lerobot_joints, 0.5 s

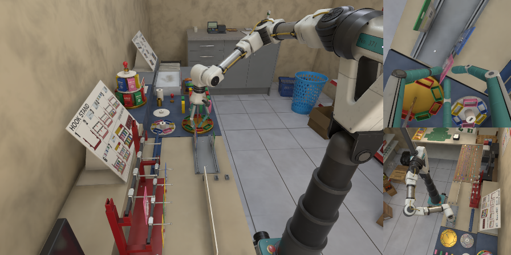R joints 50 77 -82 107 68 -61 35, 452 -483 105, 7 0 -100, 100 0 7, 21, tips 0 -17 199, 15 9 199, -15 9 199. Torso joints 523. Base. Camera 531 526 760, -5 -83 -55, -100 6 0
{"j1.pos": 50.0, "j2.pos": 77.1, "j3.pos": -81.5, "j4.pos": 107.1, "j5.pos": 68.2, "j6.pos": -60.6, "j7.pos": 35.4, "grip.pos": 12, "thumb_x.pos": 0.0, "thumb_y.pos": -16.9, "thumb_z.pos": 199.3, "index_x.pos": 14.9, "index_y.pos": 8.5, "index_z.pos": 199.3, "middle_x.pos": -14.7, "middle_y.pos": 8.8, "middle_z.pos": 199.2, "t1.pos": 523.1, "forward.pos": 0.0, "left.pos": 0.0, "turn_left.pos": 0.0}

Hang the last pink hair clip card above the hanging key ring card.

{"j1.pos": 50.1, "j2.pos": 77.0, "j3.pos": -81.9, "j4.pos": 107.0, "j5.pos": 68.0, "j6.pos": -60.3, "j7.pos": 35.6, "grip.pos": 3, "thumb_x.pos": 0.0, "thumb_y.pos": -7.4, "thumb_z.pos": 199.3, "index_x.pos": 7.1, "index_y.pos": 4.7, "index_z.pos": 199.3, "middle_x.pos": -7.9, "middle_y.pos": 3.8, "middle_z.pos": 199.2, "t1.pos": 523.1, "forward.pos": 0.0, "left.pos": 0.0, "turn_left.pos": 0.0}
